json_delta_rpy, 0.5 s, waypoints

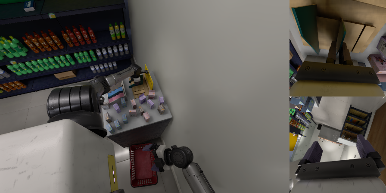R 210 72 241, -71 19 -68, 18 -88 -44, 94. L 274 677 66, 0 0 -100, 0 -100 0, 12. Base. Head 74 60. Camera 178 64 895, 13 48 -87, 96 -27 0

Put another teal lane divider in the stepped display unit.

{"right": {"position": {"x": 0.0, "y": 0.3, "z": 0.0}}, "left": {"position": {"x": 0.4, "y": -0.2, "z": -4.0}, "rotation": {"roll": 0.0, "pitch": 0.0, "yaw": -0.1}, "grip": 0.03}, "base": {"forward": -0.1, "left": 0.0, "turn_left": 0.0}}
